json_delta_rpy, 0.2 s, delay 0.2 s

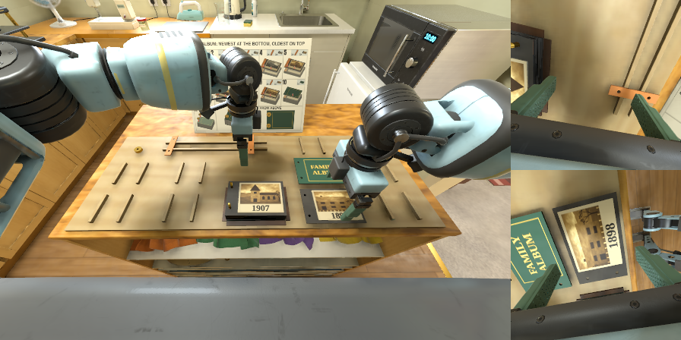R 390 -197 83, -1 -2 -100, -100 -1 1, 106. L 547 31 81, 0 0 -100, 100 1 0, 106. Base. Head 0 52. Camera 184 0 435, 62 0 -79, 0 -100 0

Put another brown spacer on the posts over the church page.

{"left": {"position": {"x": 24.6, "y": -5.2, "z": -5.8}}}
